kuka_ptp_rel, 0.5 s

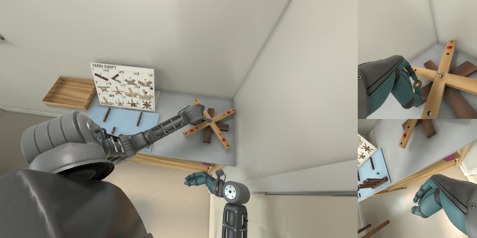R joints 14 14 -49 99 60 -88 54, 252 79 172, -87 36 -33, 46 37 -80, 10, tips 15 34 125, 21 59 125, 4 59 125, -12 60 122. L joints -2 13 0 101 -10 -68 53, 515 352 117, 10 -11 -99, -71 -70 1, 10, tips 18 -29 107, 18 -64 108, 6 -45 63, -10 -43 56. Torso joints 553. Base. Head 61 62. Camera 192 56 878, 23 41 -88, 87 -49 0

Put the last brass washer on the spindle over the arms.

L: PTP_REL {A1 11.41, A2 1.11, A3 -8.00, A4 -12.58, A5 -0.92, A6 0.77, A7 3.13}
L: GRIP(0.0)
